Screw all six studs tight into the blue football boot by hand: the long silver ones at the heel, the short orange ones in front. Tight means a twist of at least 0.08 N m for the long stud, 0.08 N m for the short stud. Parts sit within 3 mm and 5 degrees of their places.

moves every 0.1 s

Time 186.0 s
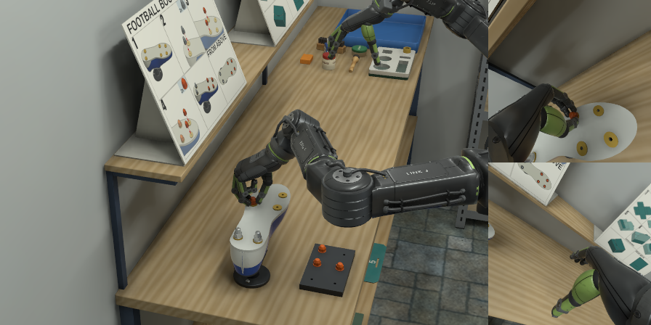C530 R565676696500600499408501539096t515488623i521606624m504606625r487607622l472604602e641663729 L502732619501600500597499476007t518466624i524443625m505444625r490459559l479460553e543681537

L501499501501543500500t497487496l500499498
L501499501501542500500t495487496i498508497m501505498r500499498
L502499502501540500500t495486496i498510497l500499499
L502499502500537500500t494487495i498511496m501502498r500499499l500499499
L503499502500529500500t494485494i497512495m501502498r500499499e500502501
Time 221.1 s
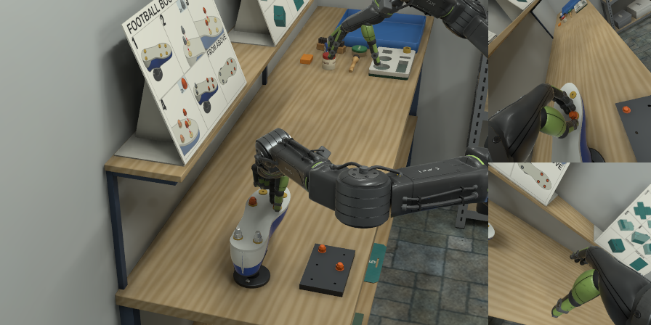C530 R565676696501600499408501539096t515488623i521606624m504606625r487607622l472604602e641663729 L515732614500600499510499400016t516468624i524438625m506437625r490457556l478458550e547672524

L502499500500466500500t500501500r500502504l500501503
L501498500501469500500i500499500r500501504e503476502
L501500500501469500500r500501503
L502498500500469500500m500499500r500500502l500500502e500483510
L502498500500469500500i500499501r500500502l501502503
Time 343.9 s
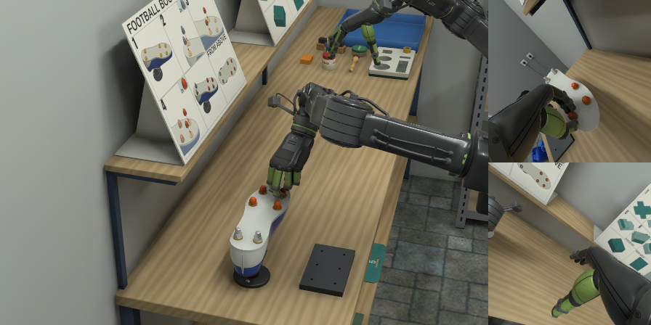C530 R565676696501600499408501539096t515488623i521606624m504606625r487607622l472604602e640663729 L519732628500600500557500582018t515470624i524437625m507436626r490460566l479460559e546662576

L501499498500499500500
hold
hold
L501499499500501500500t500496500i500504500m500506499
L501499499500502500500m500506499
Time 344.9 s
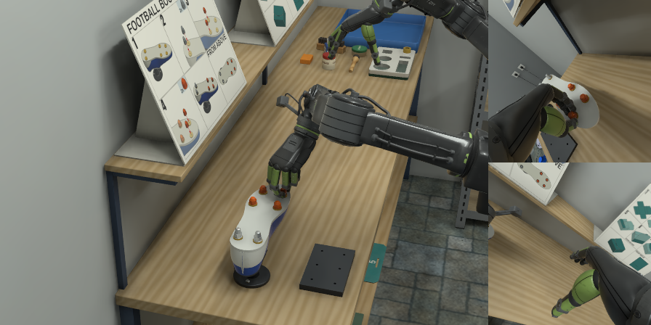C530 R565676696501600499408501539096t515488623i521606624m504606625r487607622l472604602e640663729 L519732628500600499575500566010t516466624i523440625m506441625r490460565l479460559e545660572

L500498498501546500500t501488496i499506498m500506498r500500497l501500497e496488465
L500498499501548500500t500488496m500506498r500500497l501499498
L500498499500548500500t500487496l501499498
L500498499500548500500r500500497l500500498e499499457
L500498499500549500500r500500497l500500498
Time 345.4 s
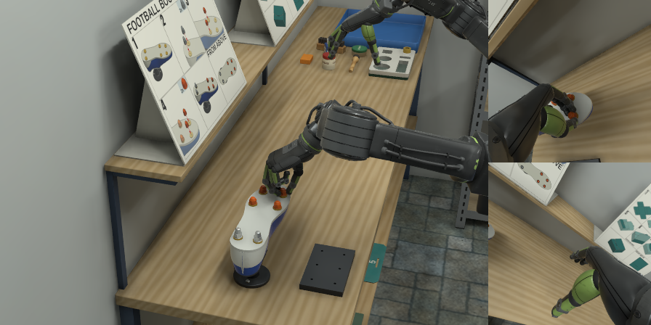C530 R565676696501600499408501539096t515488623i521606624m504606625r487607622l472604602e640663729 L520732628500600499598499482009t516466624i523442625m506442625r490460561l479460554e544656551

L500499499500548500500l500500498e503502462
L500499499501546500500t499487496r500499497l500499498
L500499499501540499500e504497480
L500499499500533499500
L500499499500530500500
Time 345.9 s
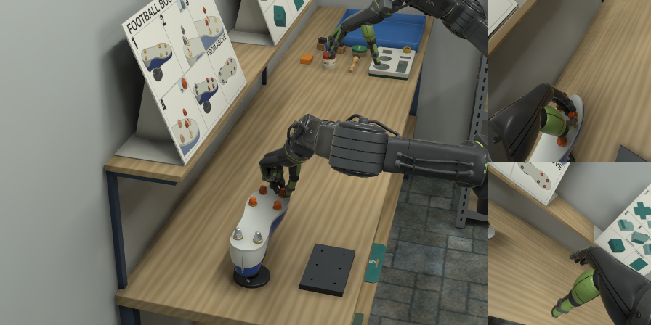C530 R565676696501600499408501539096t515488623i521606624m504606625r487607622l472604602e640663729 L520732628501600499556499417009t516466624i523442625m506442625r490459557l478459552e546656537

L500499500501529500500r500499499l500499499e498518491
L500499500501529500500e496532490
L500499499500529500500e495541494
L500499500500531499500r500499499e495543502
Re500500500 L500499500500536499500e495542512
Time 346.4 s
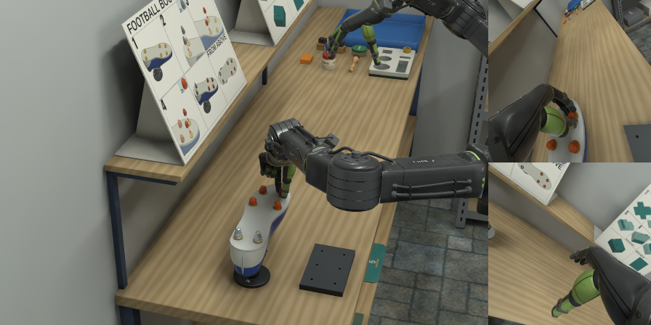C530 R565676696501600499408501539096t515488623i521606624m504606625r487607622l472604602e640663729 L519732628500600500503500400009t516466624i523442625m506442625r490458556l478458551e544672534

L500499499500542499500
L500499499500547499500
L501499500500546499500
L502499500500529499500
L502499500t497488496
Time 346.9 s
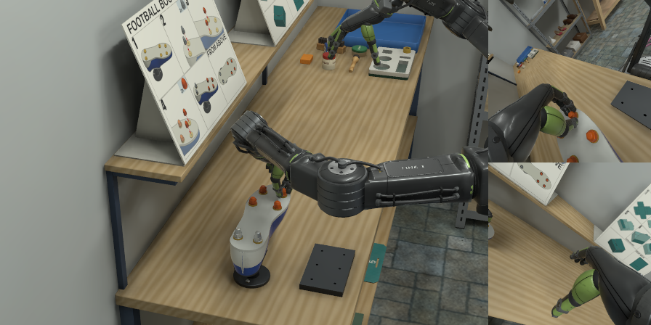C530 R565676696501600499408501539096t515488623i521606624m504606625r487607622l472604602e640663729 L519732628500600501435501424009t516465624i523441625m506442625r490457556l478458551e542682549

hold
hold
L502499500499498500500t498491497i500504499m500504499
L501499500499493500500t500497499i500501500m500502500
L501499500500476500500t501501500i500498500m500499500
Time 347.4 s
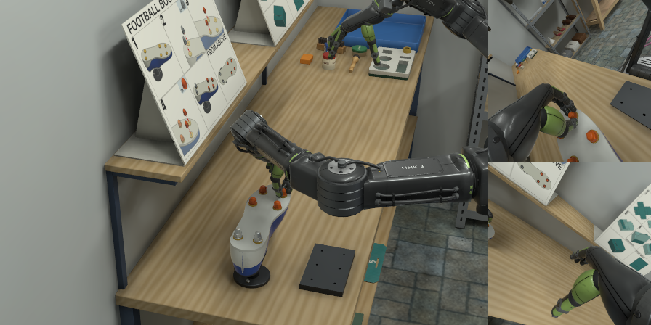C530 R565676696501600499408501539096t515488623i521606624m504606625r487607622l472604602e641663729 L519732628500600500438500422009t515466624i524442625m506441625r490457556l478458551e542682548

L501500500500460500500t501503500i500496500m500497500e504491464
L501499499500456500500
L501498499500458501500i500498500e505482473
L502498499501461500500t500501500m500499500
L502499500501464500500m500499500r500500503l500501501e503478491
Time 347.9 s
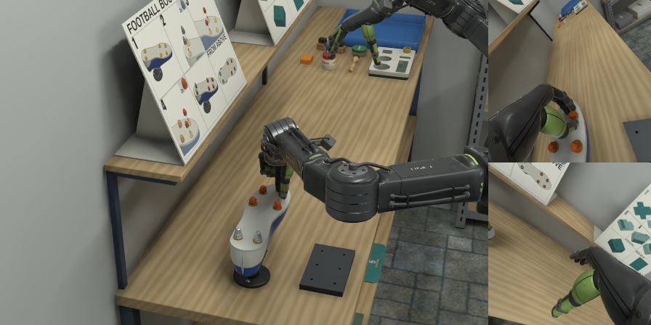C530 R565676696500600499408501539096t515488623i521606624m504606625r487607622l472604602e641663729 L519732628500600500509500400015t516469624i523438625m506438625r490457556l478458551e544674533

L501500500501465500500t499501500i500499500m500499500r500501504l501503503
L501498500500464500500m500499500r500502507l500502504e500496501
L501498500500462500500m500499500l501502504
L501499500500461500500r500500504l500501505
L500499500500457500500r500500502
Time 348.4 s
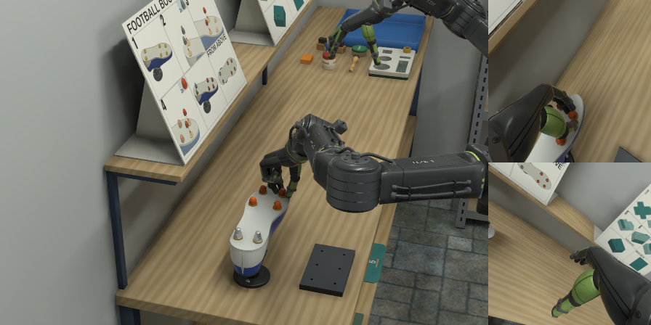C530 R565676696501600499408501539096t515488623i521606624m504606625r487607622l472604602e641663729 L520732628501600500570499429017t515469624i523437625m506437625r490459563l479461556e544670534

L500499500500452500500r500500502l500499503
L501499500500450501500l501500502e494499540
L501499500500449501500r500500502
L500499500499449500500
L501500499499450499500e501506546
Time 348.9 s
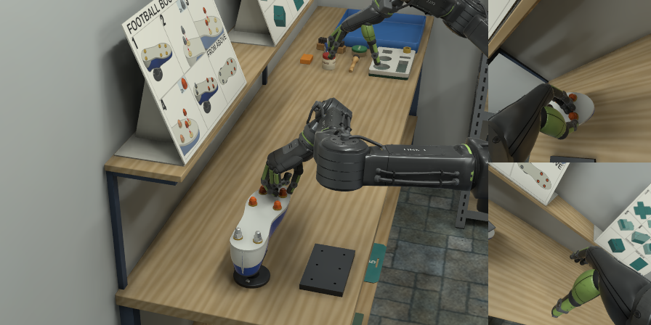C530 R565676696501600499408501539096t515488623i521606624m504606625r487607622l472604602e641663730 L519732628500600501599500513017t515469624i523437625m506437625r490459566l479461560e541671554

L502500499499450499500e505497547
L502500499499450500500e509485547
L502499498499450500500e510488544
L501497499500453500500e511491538
L501500499500471499500
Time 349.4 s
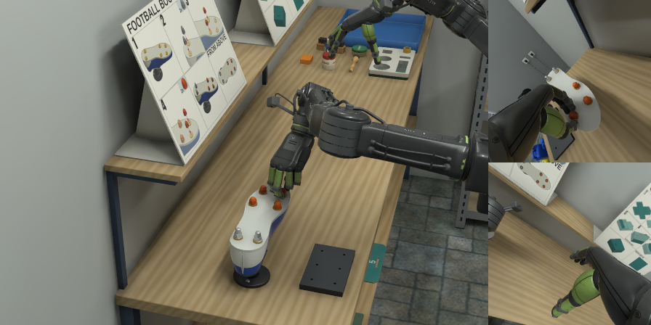C530 R565676696500600499408501539096t515488623i521606624m504606625r487607622l472604602e641663729 L519732628500600500549500587018t515469624i523437625m506437625r490459566l479461560e545667577

L501499498500490499500
hold
L501499498500500500500
Lt500496500i500503500m500505500
L500499499500501500500
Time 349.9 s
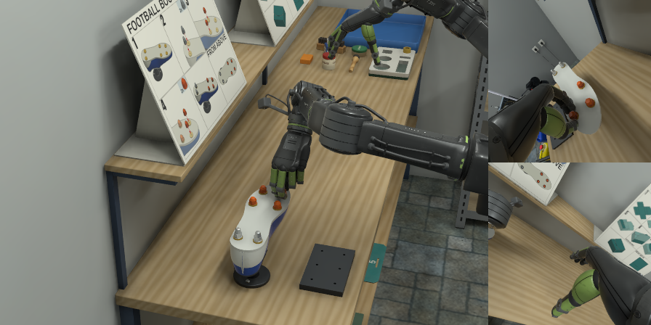C530 R565676696500600499408501539096t515488623i521606624m504606625r487607622l472604602e640663729 L519732628500600500541500591017t515469624i523437625m506437625r490459566l479461560e546667579

L500499499500502500500i500503500
L500499499500503500500t500501500i500499500m500501500
L500499498500505500500t500496499i500501500m500502499r500500499l500499499
L500499498500516501500t501491497i499503499m500504498r500500497l500500498
L501499499500528501500t501488496i499505498m500505497l501500497
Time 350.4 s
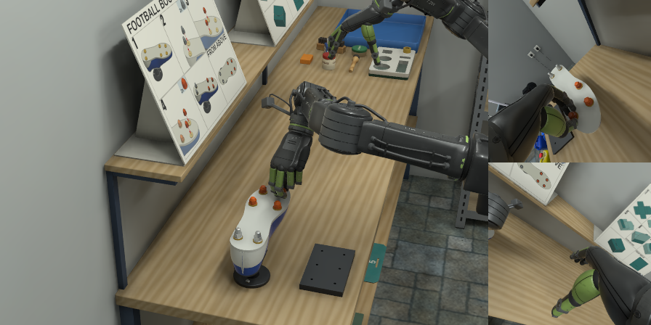C530 R565676696501600499408501539096t515488623i521606624m504606625r487607622l472604602e640663729 L519732628500600500553500585011t515466624i523440625m506441625r490459565l479461559e545666576

L500498499500540500500t500494498i500501499m500503498r500500497l501500497e495487475
L500498499500548500500t499495499i500501500m500504499r500500497
L500498499500551500500t499494498i500502500l500500497
L500498499501552500500t499492498m500504499r499500497e497491456
L500499499501552500500t499490497i500503499l500500498
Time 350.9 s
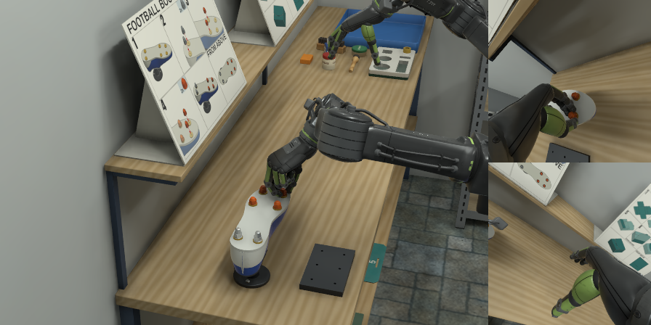C530 R565676696501600499408501539096t515488623i521606624m504606625r487607622l472604602e640663729 L519732628500600500599500514009t516466624i523442625m506442625r490459561l479461555e543660558

L501499499500551500500t499488496m500504498r500500497l500499498
L500499499500551500500t499487496i499503499m500505498l500499498e503501457
L500499499500551499500r500499497
L500499499500544499500t499487496i499503499m500506498l500499499e505497473
L500499499501536500500l500499499
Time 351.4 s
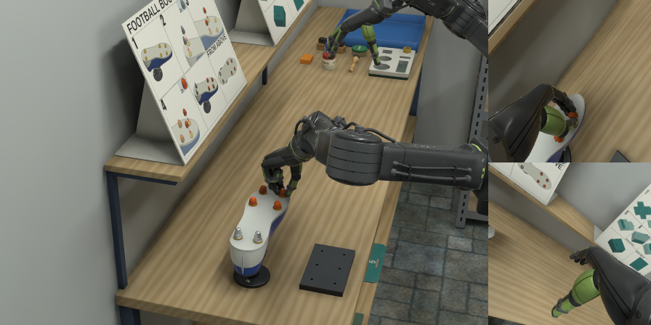C530 R565676696501600499408501539096t515488623i521606624m504606625r487607622l472604602e640663729 L520732628500600499570499429008t516465624i523442624m506442625r490459557l479460552e545660537

L500499499501533500500
L500499499501531499500r500499499l500499499
L500499500500530499500
L500499500500530500500e496531498
L500499500500533500500e495542502
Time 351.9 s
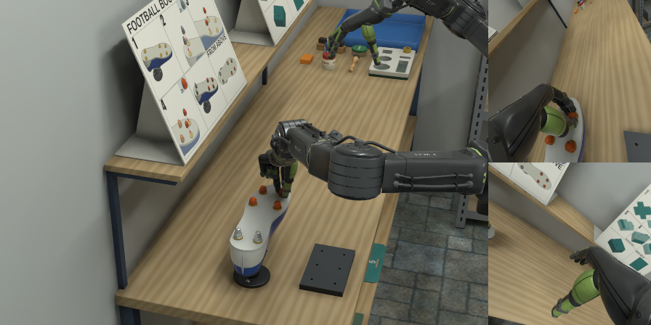C530 R565676696500600499408501539096t515488623i521606624m504606625r487607622l472604602e640663729 L520732628500600499518500402009t516466624i523442624m506442625r490458556l478458551e544667533

Re500499500 L500499499500538499500e495546511
L500499499500543499500e495539524
L500500499500547499500t497487495r500499500
L501500500500547499500
L502499500500531499500
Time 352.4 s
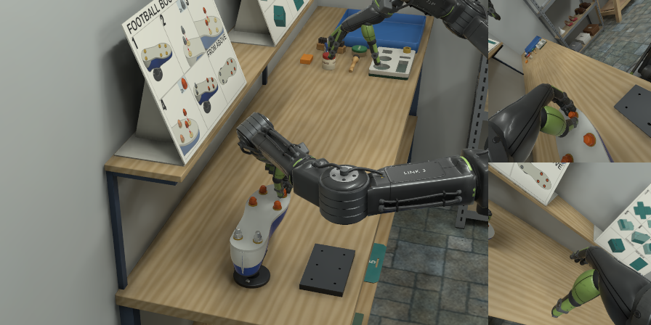C530 R565676696500600499408501539096t515488623i521606624m504606625r487607622l472604602e641663729 L519732628500600500442500419009t517465624i523441624m506442625r490457556l478458551e542683547

hold
hold
hold
Lt497490497m500505498
Lt497492498i500501500m500504499
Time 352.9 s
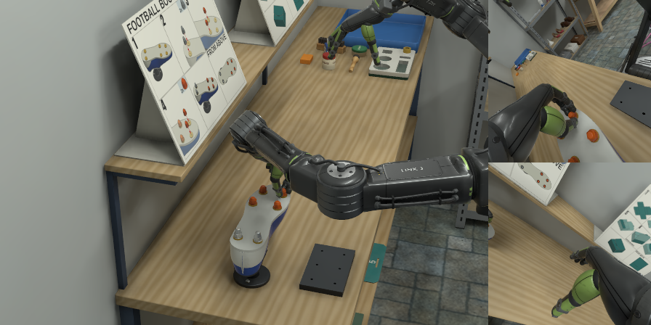C530 R565676696501600499408501539096t515488623i521606624m504606625r487607622l472604602e641663729 L519732628500600501434501425009t516465624i523442624m506442625r490457556l478458551e542684549

hold
Lt497491497m500504498
hold
hold
L502499500500498500500t499496499m500502499
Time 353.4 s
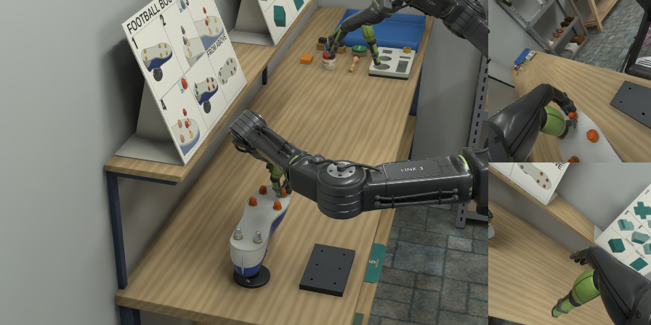C530 R565676696501600499408501539096t515488623i521606624m504606625r487607622l472604602e641663729 L519732628501600500434501425009t515466624i523442625m507441625r490457556l478458551e542684550

L502499500500493500500t501500500i500499500m500501500
L501499500500475501500t500502500i500497500m500498500
L501500500500457501500t500503500i500496500m500496500e504494463
L501499499500454500500e505485465
L501498499501458500500i500499500
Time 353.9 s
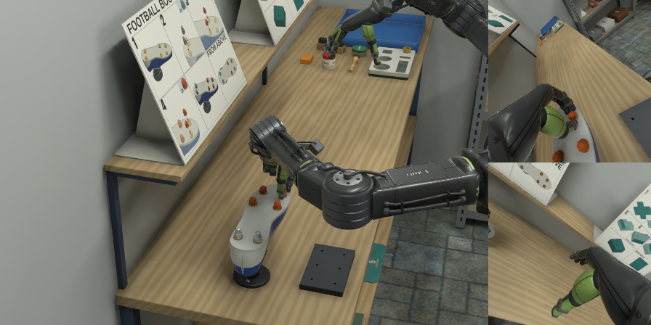C530 R565676696500600499408501539096t515488623i521606624m504606625r487607622l472604602e641663729 L519732628500600499481499402016t515469624i523438625m507438625r490457556l478458551e543680537

L501499499501460500500m500498500r500501502l500501501e503482481
L501499499501462500500i500499501r500501504l501502505
L501498500500464500500l500501504e501493496
L502499500500463500500r500502506l500501503
L501499500500461500500i500499500r500501505l501502503
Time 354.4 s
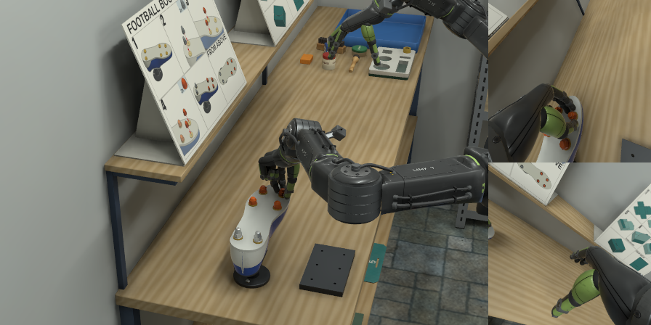C530 R565676696501600499408501539096t515488623i521606624m504606625r487607622l472604602e641663729 L520732628501600500550499414018t515470624i523437626m507436625r490459561l478460555e544674531

L500498500500459501500r500501505l501502503
L500498500500454501500r500500502
L501499500500449500500r500500502l500500502
L501499500500447500500
L500499500500446500500l500499501e496503549
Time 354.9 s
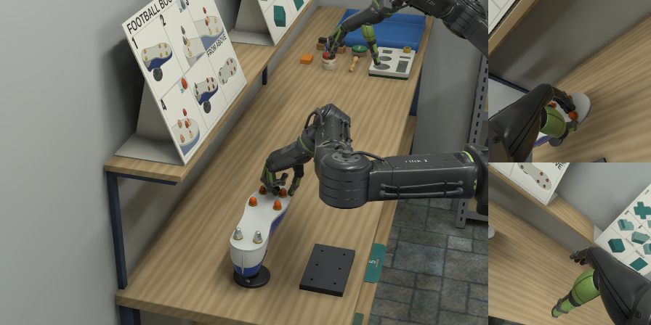C530 R565676696501600499408501539096t515488623i521606624m504606625r487607622l472604602e641663729 L520732628501600500599499484018t515470624i523436625m507436625r490460566l479462559e542675546

L500499500500446500500l500499501
Re501499500 L501500500499446500500e503493552
Re498504499 L503502499499446499500e506480552
L502498498499447500500e511476549
L501497498499463500500
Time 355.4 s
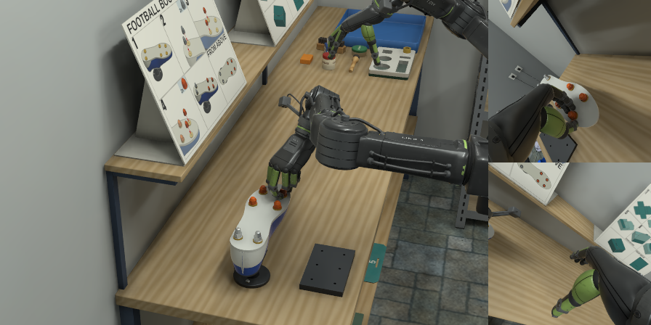C530 R565676696501600499408501539096t515488623i521606624m504606625r487607622l472604602e640664729 L520732628500600500566500575019t515470624i523436625m507436625r490459566l479461559e544669572

L501498499500484500500e504497514
hold
hold
hold
hold
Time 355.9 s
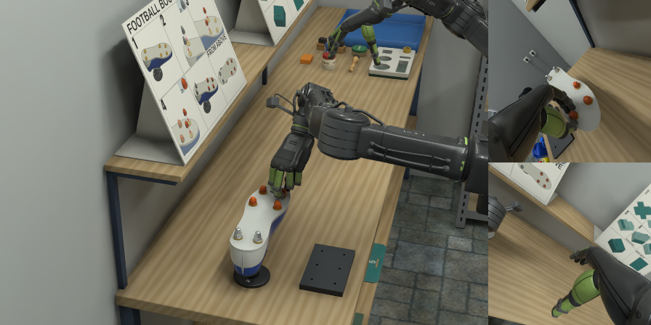C530 R565676696501600499408501539096t515488623i521606624m504606625r487607622l472604602e640663729 L520732628500600500555500584019t515470624i523436625m507436625r490459566l479461559e545668575

L500499499t500495500i500505500m500505500
L500499498500501500500
L500499498500503500500i500505500
L500499499500506500500t500498499i500501499m499500499
L501499499500516500500t501493497i500502498m499502498r500500498l500500499
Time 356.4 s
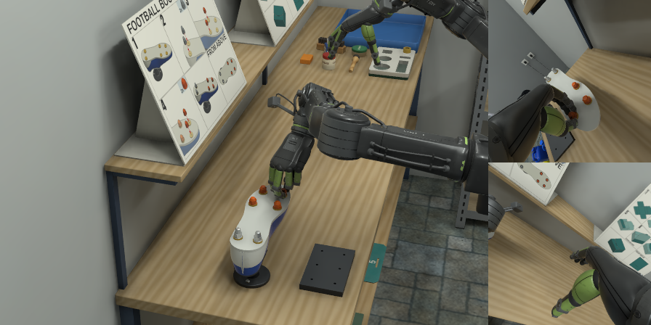C530 R565676696501600499408501539096t515488623i521606624m504606625r487607622l472604602e640663729 L519732628500600500559500581012t515467625i524440626m507440625r490459566l479461559e544668575

L501499499500528500500t501488496i499505498m499505498r500500497l501500497
L500498498500539500500t501487496m500506498e495490471
L499498499500546500500t500493498i499503499m500504499r500500497
L499498500501548500500t499492498i499504499r500500497l501500497e497490461
L500498499501549500500t499490497
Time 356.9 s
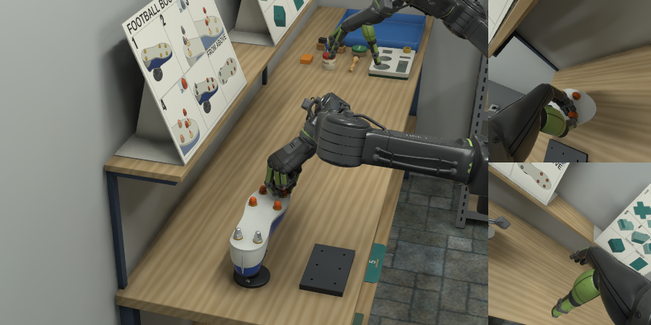C530 R565676696500600499408501539096t515488623i521606624m504606625r487607622l472604602e640663729 L520732628500600500598500521009t516465624i523441625m506441624r491460562l479461556e542663559

L500498499500549500500t500488496i500504499m500503499r499500497
L500498499500549500500t500488496r499500497l500500498e502501458
L500498499500548500500t500487496i499505499m500505498l500500498
L500498499501547500500r500499497l500499498e505500469
L500499499501542499500e505496480
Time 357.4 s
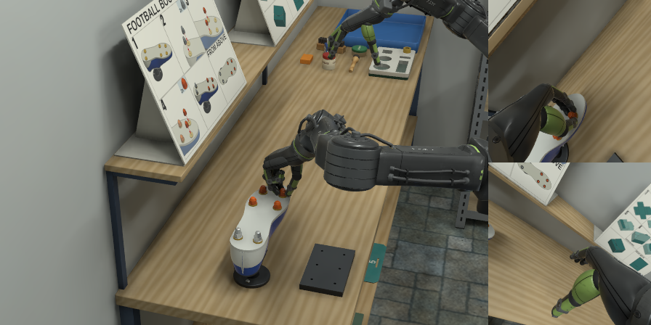C530 R565676696501600499408501539096t515488623i521606624m504606625r487607622l472604602e640663729 L520732628500600499576499435008t515465624i523442625m506441625r490460558l479461553e544663537

L500499499501536499500
L500498500501533500500t499487496r500499499l500499499
L500498500501532500500
L500498500500531500500e498522497
L500499500500531500500r500499499l500499499e496534502
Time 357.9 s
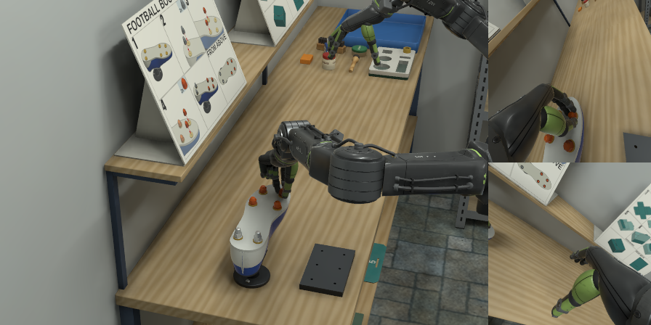C530 R565676696501600499408501539096t515488623i521606624m504606625r487607622l472604602e640663729 L520732628500600500522500402008t515465624i523442625m506441625r490458557l478459551e545667533

Re500499500 L500499500500535500500e496541509
L500499500500541500500e495537521
L500499500500545499500
L500499500500548499500
L501499501500539499500t499488496r499499500
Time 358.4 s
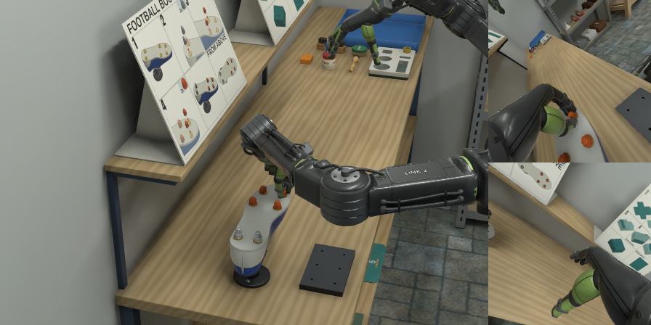C530 R565676696501600499408501539096t515488623i521606624m504606625r487607622l472604602e641663729 L519732628500600500447500415008t515465624i523442625m506441625r490458556l478458550e542683545

L502499501500519500500t498489496
Lm501504498
hold
Lt498488496
L502499500499499499500t499494498i500502499m500502499
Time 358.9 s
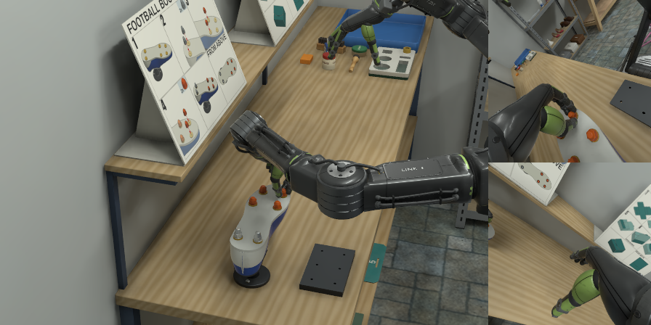C530 R565676696501600499408501539096t515488623i521606624m504606625r487607622l472604602e641663729 L519732628500600501434500425009t515465624i523442625m507440625r490457556l478458550e542683549

L502499500499497499500t501500500i500499500m499500500
L501499500499485500500t500502500i500497500m499498500
L501499500499468500500t500503500i500496500m499496500e502494472
L502499499500458500500
L502499499501457501500m500499500
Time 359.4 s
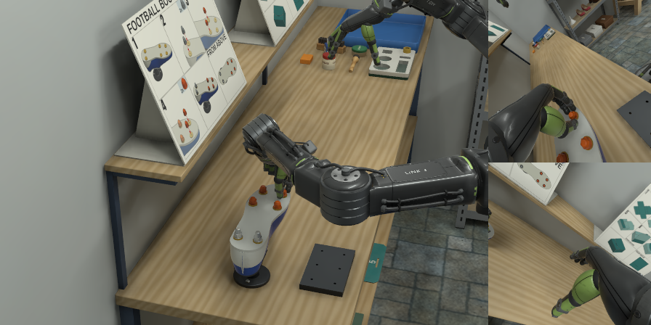C530 R565676696501600499408501539096t515488623i521606624m504606625r487607622l472604602e641663729 L519732628500600499470499405015t515468624i523438625m506437625r490457556l478458550e543681539

L502499499501459500500t500501500i500498500r500501502l500501501
L501499500501462500500t500501500m501500500r500503503l500501503e503484485
L501499500500464500500r500502506l501502506
L502499500500463500500r500500505l500501504e500500497
Re499502500 L502499500500462500500r500500504e500519502
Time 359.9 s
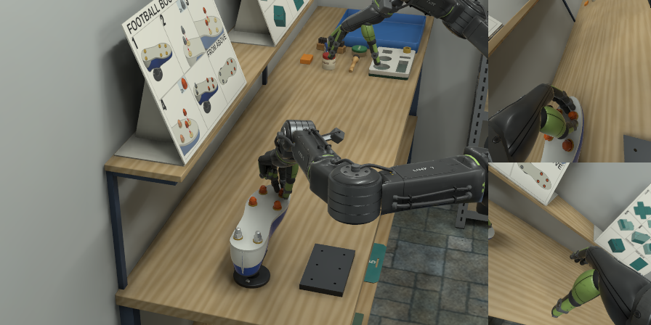C530 R565676696501600499408501539096t515488623i521606624m504606625r487607622l472604602e640663729 L520732628500600500541500409018t515469624i523437625m506437625r490459561l478460555e544676531

L500499499500460500500l500500502e498522510
L499498500500456500500r500500502
L500499500500453500500r500500502
L501499500500452501500r500500502l501500502
L501499500500456501500
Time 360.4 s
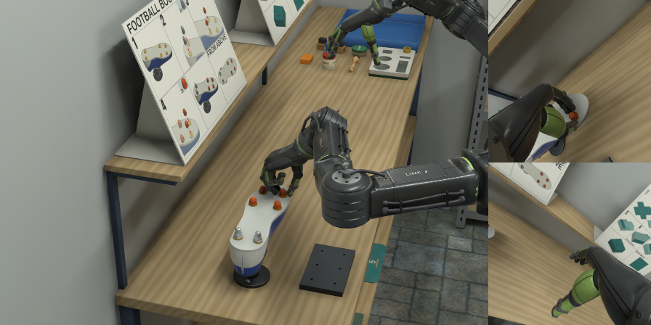C530 R565676696501600499408501539096t515488623i521606624m504606625r487607622l472604602e640664729 L520732628501600501595500468018t515469624i523436625m507437625r490459565l478460558e542682542

L501499500499474500500r500500501
L501499499499491500500r500501501
Ll500501501
hold
hold
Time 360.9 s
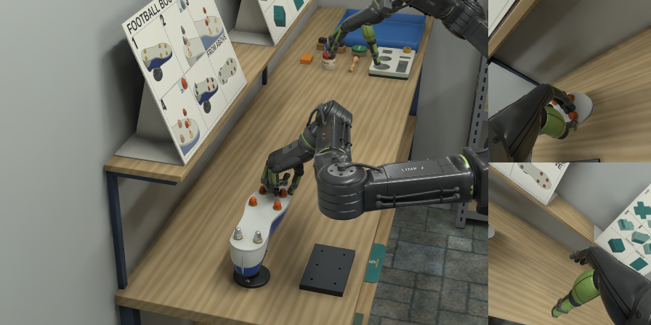C530 R565676696501600499408501539096t515488623i521606624m504606625r487607622l472604602e640664729 L520732628500600500600500491018t515469624i523436625m506437625r490460566l478461559e542683548

Lt500499500
L500499499500501500500t500495500i500504500m500504500
hold
L501499499500502500500i500504500
L501500499500506500500t500498499i500499500m500499500
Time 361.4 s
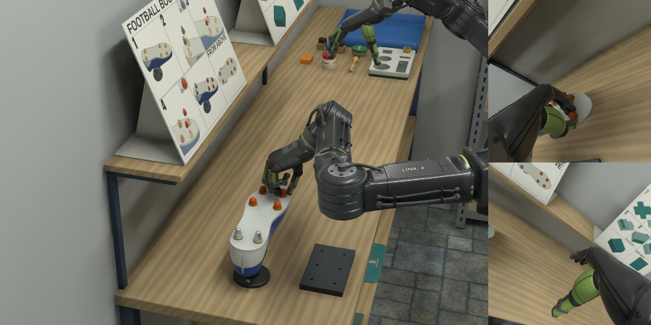C530 R565676696501600499408501539096t515488623i521606624m504606625r487607622l472604602e640664729 L520732628500600500599500488011t515466625i523440625m507440625r490460566l478461560e542683548

L500500499500517500500t501494498i500501499m500502499r500499499l501500499e501496486
L500499498500528500500t501489496i499504498m499504498r500500497l501500497
L500499498500539500500t501486496m499505498
L500499498500546499500i499504499m500505498r500500497
L500499498500546500500r500500497l501499497e505493476
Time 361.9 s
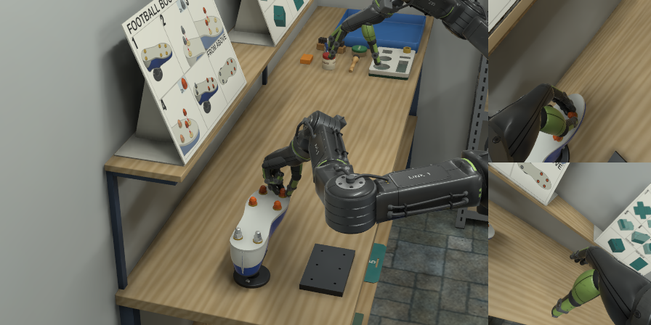C530 R565676696500600499408501539096t515488623i521606624m504606625r487607622l472604602e640664729 L520732628501600499572499430008t516464624i523441624m506440624r490460563l479461557e544682535

L499499499501543500500m500505498
L499499499501541500500t499489496r500500497
L499499499501539500500r500499497l500500498
L499499500501539500500
L499499500500540500500t498489496r500499497l500500498
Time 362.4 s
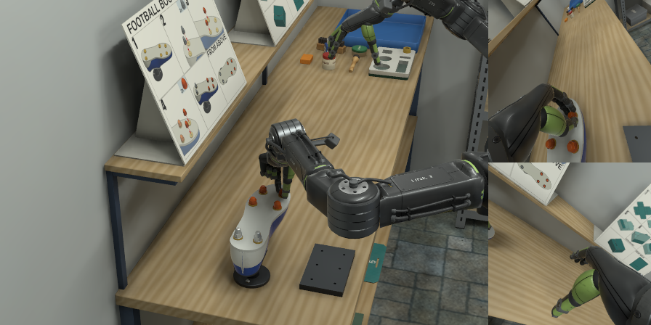C530 R565676696501600499408501539096t515488623i521606624m504606625r487607622l472604602e640664729 L520732628500600499504499400008t517464624i523441624m506441624r490459559l479460553e544682532

L500499500500542499500e497519524
L500499500500544499500
L500499500500548499500t497489496r500499499l500499499
L501499501501539500500
L501499501501519500500
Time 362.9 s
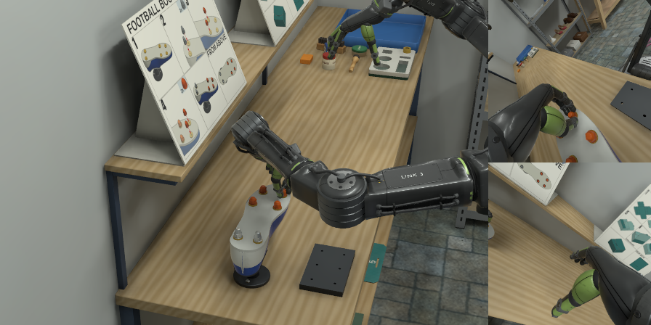C530 R565676696501600499408501539096t515488623i521606624m504606625r487607622l472604602e640663729 L519732628500600500436500424008t517465624i523441624m506441624r490458557l478459551e542688549

Lt496489496m500504499r499499499l500499499
L501499500500501500500
hold
hold
L501499501500498500500t498494498i500502499m500502499
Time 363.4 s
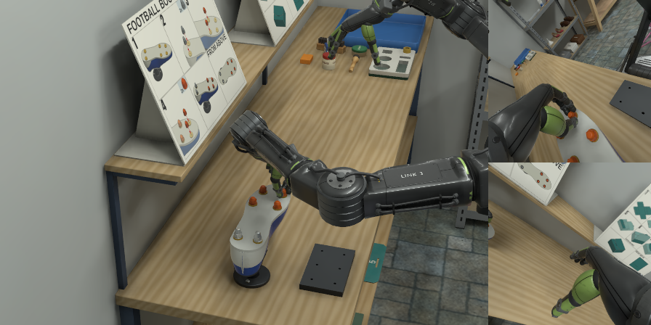C530 R565676696501600499408501539096t515488623i521606624m504606625r487607622l472604602e640663729 L519732628500600500434500424009t516465624i523441624m506441624r490458556l478458551e542688550

L501499502500493500500t500499500i500499500m500499500
L501499502499475500500t500502500i500498500m500498500
L501499501500458500500t500502500i500497500m500497500
L502499499501453500500m500498500e505495462
L502499499501455500500
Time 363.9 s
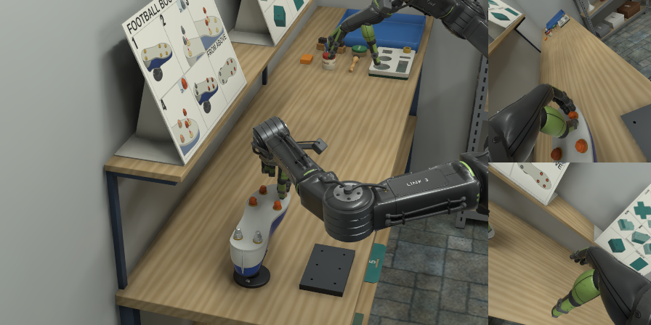C530 R565676696501600499408501539096t515488623i521606624m504606625r487607622l472604602e640663729 L519732628500600499490499401014t516468624i523439624m506438624r490458556l478458551e544687537

L501498500500457500500
L501499500500459500500i500501500
L501499500501460500500e501499496
L501499500501459500500
L501499500500457500500t500498499
